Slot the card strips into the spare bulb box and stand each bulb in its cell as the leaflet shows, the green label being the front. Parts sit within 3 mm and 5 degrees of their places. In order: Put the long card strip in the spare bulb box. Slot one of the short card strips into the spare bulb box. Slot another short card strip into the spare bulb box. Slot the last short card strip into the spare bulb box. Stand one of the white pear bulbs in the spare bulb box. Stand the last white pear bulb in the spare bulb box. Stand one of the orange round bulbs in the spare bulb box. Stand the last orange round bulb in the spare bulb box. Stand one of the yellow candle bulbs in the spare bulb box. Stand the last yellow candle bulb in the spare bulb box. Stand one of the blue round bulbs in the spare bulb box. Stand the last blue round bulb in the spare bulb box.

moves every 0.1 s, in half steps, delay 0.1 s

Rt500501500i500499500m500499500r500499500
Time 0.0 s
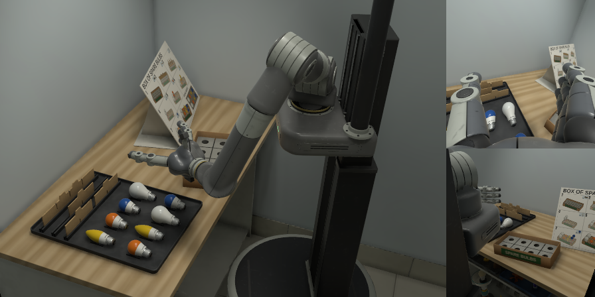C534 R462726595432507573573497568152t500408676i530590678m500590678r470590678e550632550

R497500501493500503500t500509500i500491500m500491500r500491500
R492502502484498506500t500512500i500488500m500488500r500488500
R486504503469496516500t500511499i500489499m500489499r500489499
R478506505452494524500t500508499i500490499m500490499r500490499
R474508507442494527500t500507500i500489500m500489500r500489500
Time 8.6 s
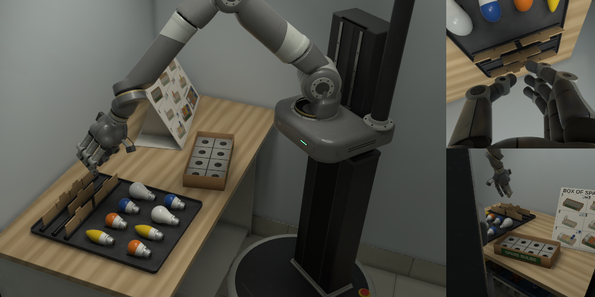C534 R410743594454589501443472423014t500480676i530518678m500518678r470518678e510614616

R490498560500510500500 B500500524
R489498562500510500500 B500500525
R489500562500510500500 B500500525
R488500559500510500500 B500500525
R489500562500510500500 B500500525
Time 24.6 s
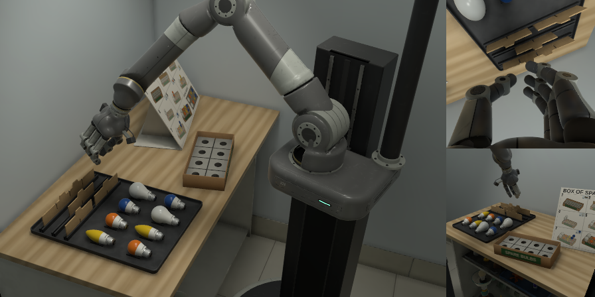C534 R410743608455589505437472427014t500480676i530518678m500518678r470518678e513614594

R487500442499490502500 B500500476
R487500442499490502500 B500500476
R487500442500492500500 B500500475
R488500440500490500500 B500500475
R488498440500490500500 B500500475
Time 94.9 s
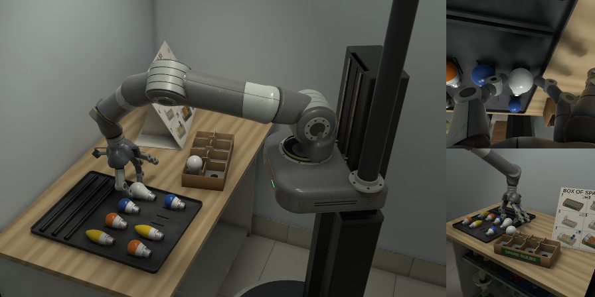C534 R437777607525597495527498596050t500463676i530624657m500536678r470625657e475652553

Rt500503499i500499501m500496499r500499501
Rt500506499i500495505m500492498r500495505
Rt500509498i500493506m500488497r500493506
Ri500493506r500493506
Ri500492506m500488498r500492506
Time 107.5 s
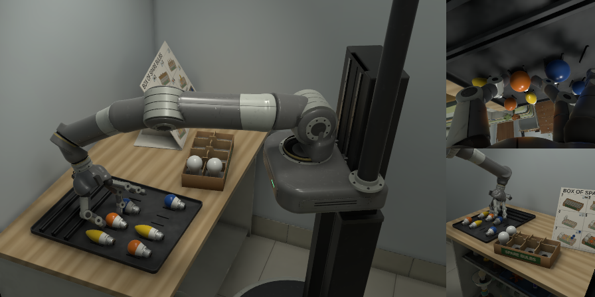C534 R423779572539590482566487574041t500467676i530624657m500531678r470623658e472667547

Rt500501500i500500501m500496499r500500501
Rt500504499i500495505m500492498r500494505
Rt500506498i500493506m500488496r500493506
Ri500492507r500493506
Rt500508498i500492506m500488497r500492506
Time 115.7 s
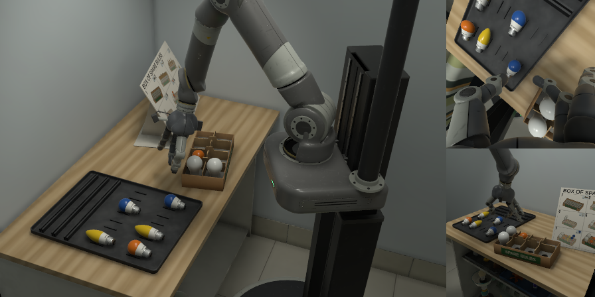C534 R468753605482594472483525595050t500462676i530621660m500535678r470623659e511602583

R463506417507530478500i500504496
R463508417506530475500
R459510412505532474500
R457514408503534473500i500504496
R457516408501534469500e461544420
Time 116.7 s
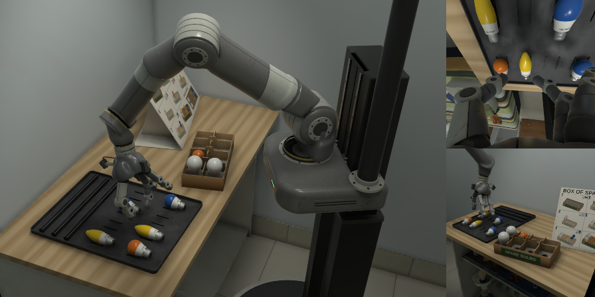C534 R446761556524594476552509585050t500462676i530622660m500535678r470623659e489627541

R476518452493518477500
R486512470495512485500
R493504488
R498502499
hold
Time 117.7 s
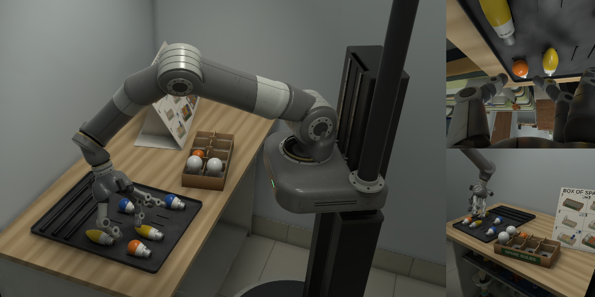C534 R442768545535588469563502578050t500462676i530622660m500535678r470623659e483639540

R511544490
R511536490
R509524494
R508516495
hold
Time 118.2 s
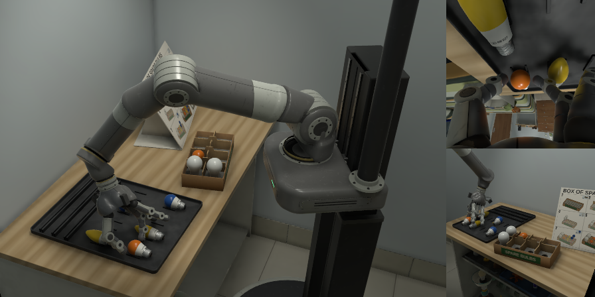C534 R445778543535588469563502578050t500462676i530622660m500535678r470623659e481644538

hold
R498500499
hold
R500500500
hold
Rt500508500i500503497m500495500r500502498
Rt500510500
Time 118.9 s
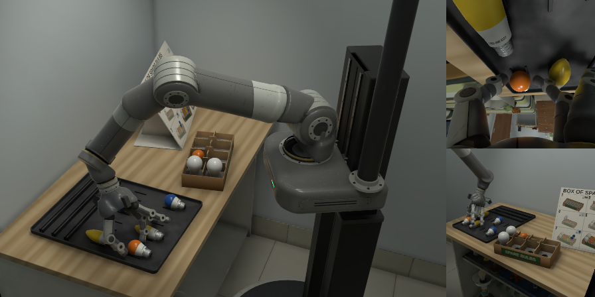C534 R445779543535588469563502578048t500463676i530622660m500535678r470623659e481644538

Rt500505500m500495500
Rt500501500m500495500
Rt500501500i500503497m500495499r500502498
Rt500505499i500501499m500492498r500499500
Rt500509497i500496503m500488496r500495504
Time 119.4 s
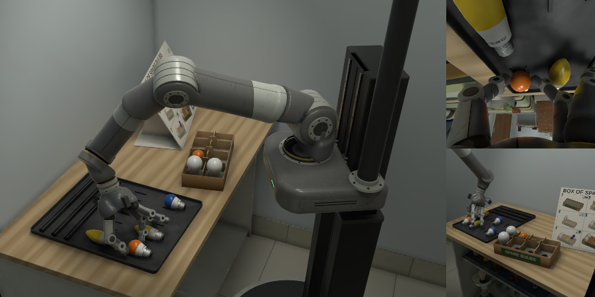C534 R445779543535588469563502578039t500468676i530620661m500530678r470621660e481644538

Rt500509498i500493505r500493506
Rt500509498i500493505m500488497r500494505
Ri500496503r500495503
Ri500499500r500495503
Ri500501499r500497502
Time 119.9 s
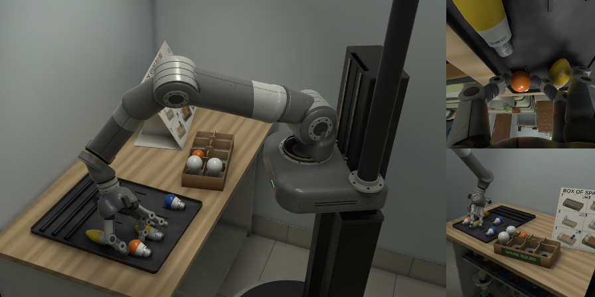C534 R445779543535588469563502578037t500469676i530607671m500530678r470607671e481644538

hold
R500494500
R500482500
R502466508503504502500
R505452522508508503500
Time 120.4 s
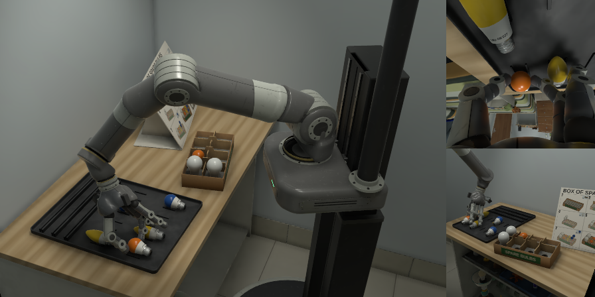C534 R445775544534589469564502577037t500469676i530604673m500530678r470605672e482640538

R509444541516516505500
R514444564527526510500
R520446580533532512500
R527450588535534513500
R530454590535534513500
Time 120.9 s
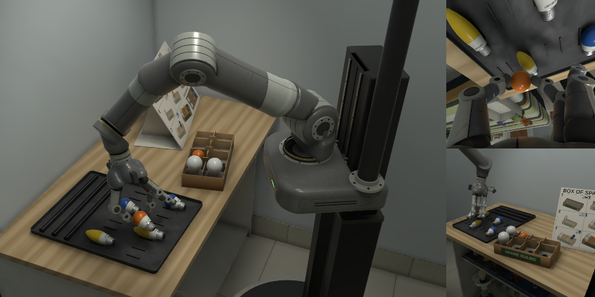C534 R449760562519597486582493557037t500469676i530603673m500530678r470605672e495624532

R534454591536532511500
R538456589536532511500
R543460589536532511500
R545462588536532511500
R548466588536532511500
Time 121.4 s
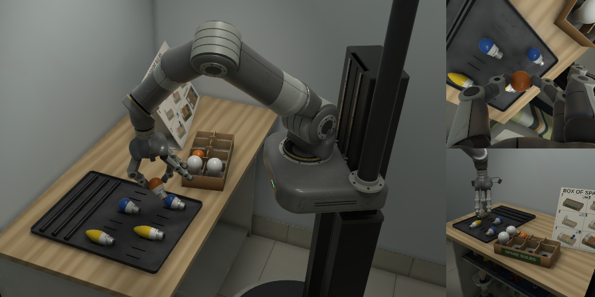C534 R460748588507599513596490525037t500469676i530603673m500530678r470605672e507616523

R551470587536532511500
R554474587536532511500
R557476586536534511500
R561480587536534511500
R562486585536532511500
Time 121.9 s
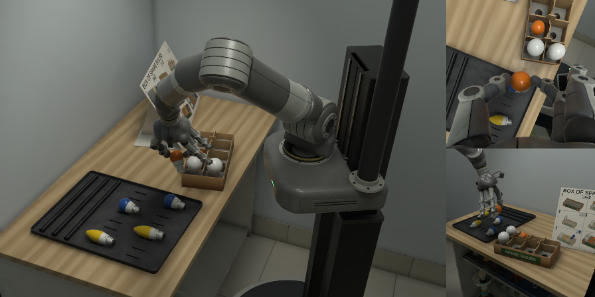C534 R476741613505591542600499491037t500469676i530603673m500530678r470606672e510622511

R566492583537534512500
R570500580537534512500
R571506579537534512500
R571514574536534511500
R572520570536532511500
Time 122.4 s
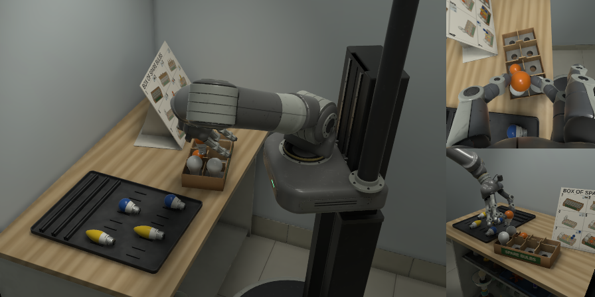C534 R496741635513573567591519462037t500469676i530603673m500530678r470606672e501644503

R560520555530528509500
R545514538522520507500
R525510521512510503500
R509506508504504500500
hold
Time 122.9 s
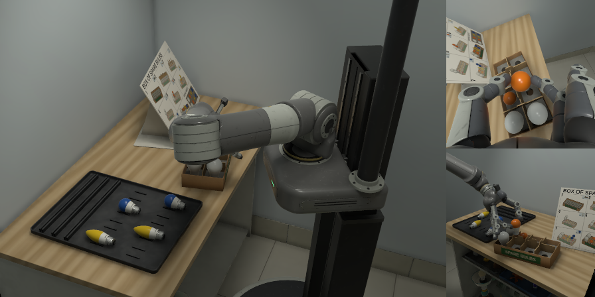C534 R506744644520562576582531452037t500469676i530603673m500530678r470606672e495661502

R500500500
hold
R500506500
R500516500
R497528501503500499500
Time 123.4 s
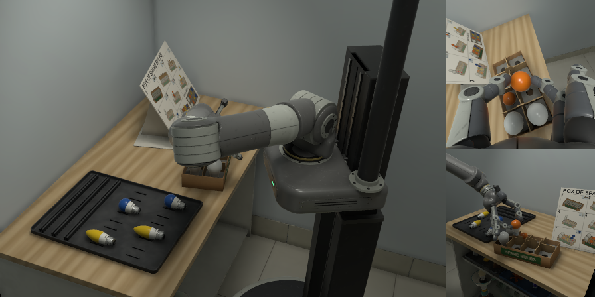C534 R506746644521562576582531452037t500469676i530603673m500530678r470606672e495662502

R496542500
R497550498e486520510
R498552499e483512520
R500546500e486516515
R500540500e488516511
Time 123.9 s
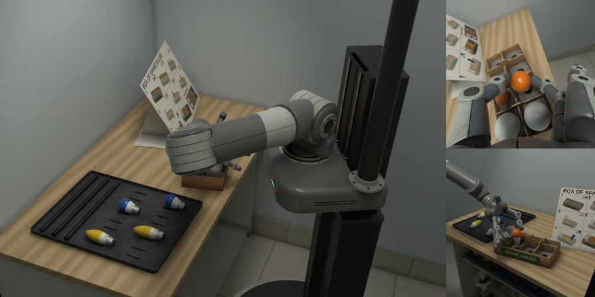C534 R505759644521561577582531453037t500469676i530603673m500530678r470606672e491670504

R499532497e491510511
R500526500e491506511
R500520500e493504507
R500514500499500502500e496506507
R498510499e497502505
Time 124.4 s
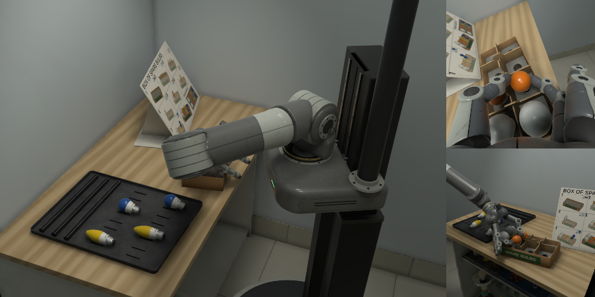C534 R505765644521561577582532453037t500469676i530603673m500530678r470606672e490674506

hold
hold
hold
R500504500
R500500500
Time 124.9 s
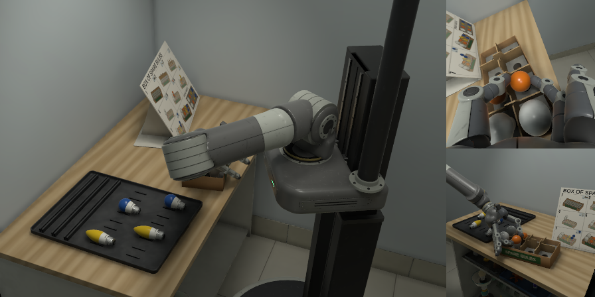C534 R505765644520561577582532453037t500469676i530603673m500529678r470606672e490673505

R500500500
R500498500
R500500500
R500504500
R498506499
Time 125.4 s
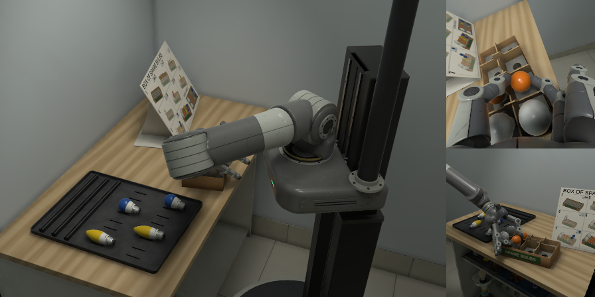C534 R505765644520561576582532452037t500469676i530603673m500530678r470606672e490673506

R498504499
hold
hold
Rt500504499i500502499m500494499r500501499
Rt500499500i500501500m500499500r500501500
Rt500498500m500501500
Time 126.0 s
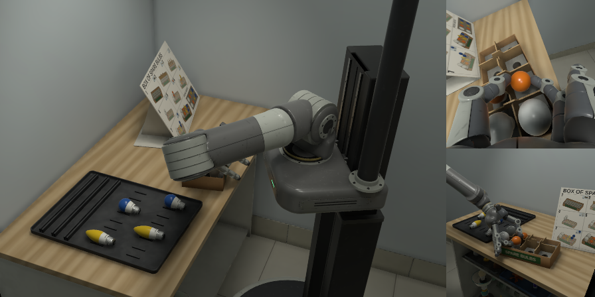C534 R505766644520561576582532453038t500469676i530603673m500530678r470604673e490674505

Rt500497500m500503500r500502499
Rt500496500i500499501m500504500
Ri500500501
Rt500497500i500511493r500509494
Ri500510493r500514490
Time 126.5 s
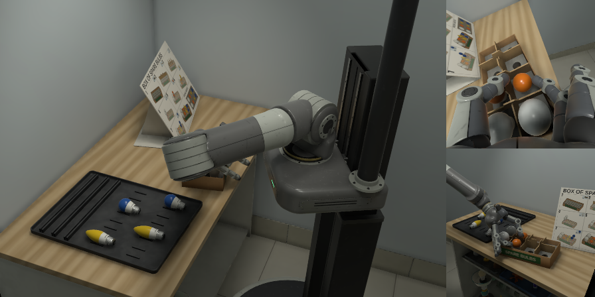C534 R505766643520561576582532453047t500465676i530603673m500534679r470606671e490674505

Ri500517487
Ri500511492r500510491
Ri500509493r500505496
Rr500505496
Ri500505496r500505496
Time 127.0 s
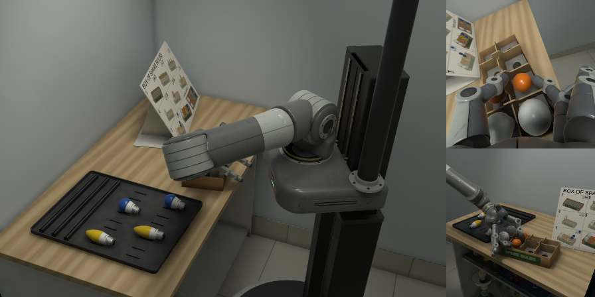C534 R505766643520561576582532453048t500463676i530617664m500535679r470619662e490674505

R500494500t500502500i500508493m500497499r500505496
R502482501t500505499i500505495m500492498r500501499
R498468496497498498500t500501500i500505495m500497500r500502498
R491454487493494496500t500504499i500502498m500494499r500499500
R483448478487486491500t500501500i500505496m500499500r500501499
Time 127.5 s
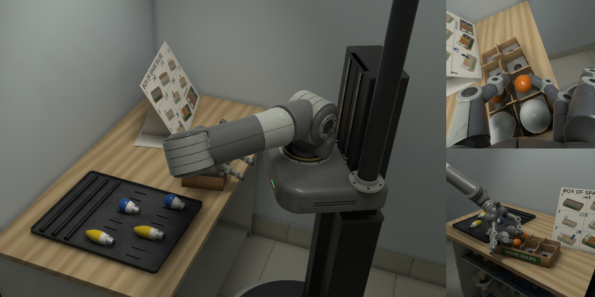C534 R505761643520563575583530453041t500466676i530619662m500530678r470623658e492667504

R473452464475476487500i500503497m500501500r500502499
R465462454469472482500i500505496
R458470447465470480500
R454476442465468480500
R451482443465466480500
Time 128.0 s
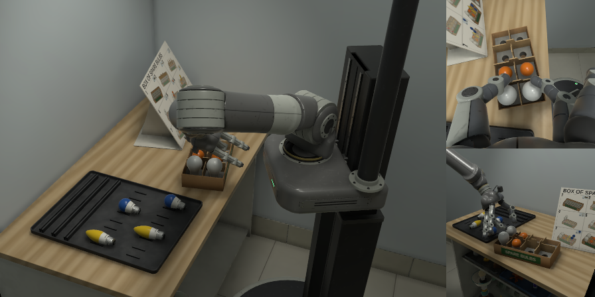C534 R495749630513578561596506471040t500467675i530624657m500530678r470624658e500637508

R450488442464466479500
R448494436464466479500
R447500435464466479500e509446549
R447504435462468478500
R446508437461468480500
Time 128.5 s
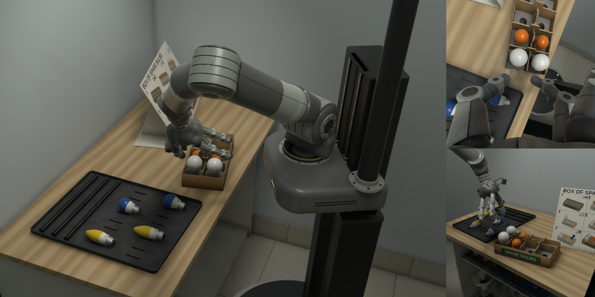C534 R481748612515592535598482507040t500467675i530625657m500531678r470624658e504621519

R444514436462468481500
R443518433462466481500
R443520433461466480500
R445524434461468480500
R445528434462468478500
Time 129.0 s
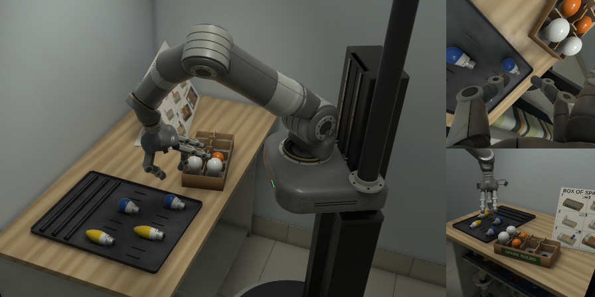C534 R466752593527596509585472546040t500467675i530625657m500531678r470624658e496621533

R445530434461466480500
R447532435461468480500
R449534439462468481500
R451536440462468481500
R454534442462468481500
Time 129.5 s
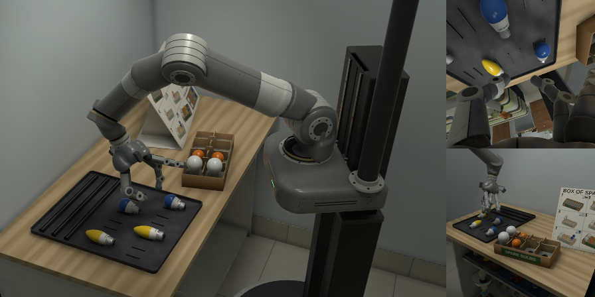C534 R452759575547588488559479578040t500467675i530625657m500531678r470624658e482637545

R458534447464470482500
R466528457470478483500
R477520469479486489500
R489512481487492494500
hold
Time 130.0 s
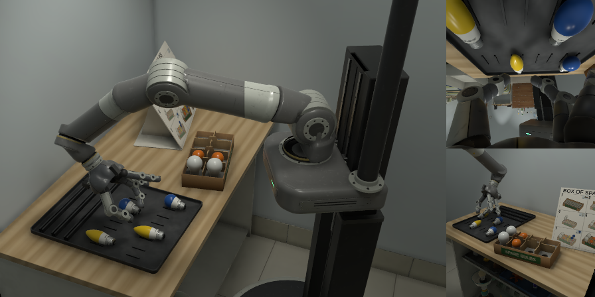C534 R443766563563575480537495593040t500467675i530625657m500531678r470624658e474654553

hold
R500502500
hold
R501508498500496500500
R506518494500492500500
